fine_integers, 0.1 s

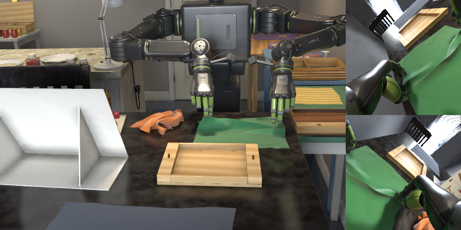R 487 -12 974, 0 1 -100, 100 9 0, 0, tips 15 42 124, 23 45 124, 7 51 125, -10 43 56, -22 42 51. L 478 216 962, 1 0 -100, -100 9 -1, 44, tips 14 -17 124, 24 -76 126, 6 -76 125, -10 -41 65, -21 -39 60. Base. Camera 1840 70 1482, -93 -14 -35, -13 99 -4
48714,-1218,97392,-21151,-23144,-118,0,1498,4164,12425,2287,4536,12401,701,5084,12522,-1043,4285,5592,-2185,4175,5096,47815,21605,96242,-21175,23105,-20,4389,1396,-1707,12383,2436,-7591,12568,567,-7601,12549,-990,-4099,6531,-2134,-3891,5971,0,0,0

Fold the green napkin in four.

48720,-1209,97391,-21153,-23144,-118,40,1915,7517,10638,1851,3264,11786,421,3590,11615,-1066,4319,5571,-2143,4171,5093,47343,21260,96015,-21169,23115,-1,4346,1500,-1735,12484,2342,-7572,12573,666,-7592,12550,-989,-4016,6540,-2109,-3898,5989,4,10,3
